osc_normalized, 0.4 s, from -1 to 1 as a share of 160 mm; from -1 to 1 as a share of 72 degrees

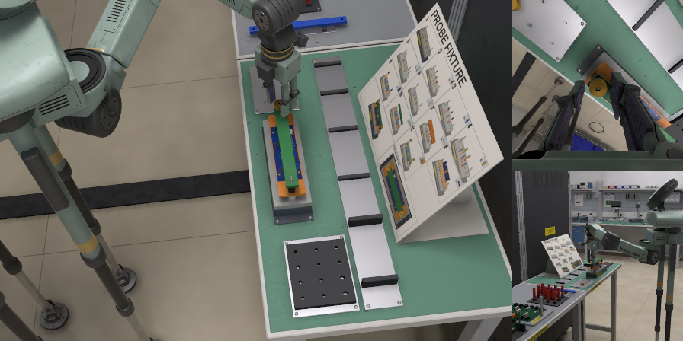R 609 -136 928, 0 0 -100, 34 -94 0, 38. Camera 201 -952 1918, 23 55 -81, 89 -45 -6

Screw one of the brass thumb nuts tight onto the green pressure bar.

[0.000, 0.000, 0.003, -0.004, 0.000, 0.652, 0.36]
